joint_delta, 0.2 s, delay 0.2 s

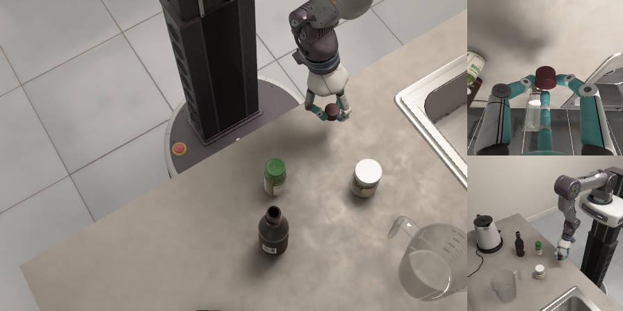R joints -5 73 132 -47 -60, 371 31 98, 38 3 -93, 39 90 19, 26, tips 0 -21 123, 20 12 123, -13 8 121. Torso joints 929. Camera 780 -379 1195, -37 16 -92, 52 85 -6

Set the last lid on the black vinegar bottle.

R627355467679499485t500504499i494497498m500500500
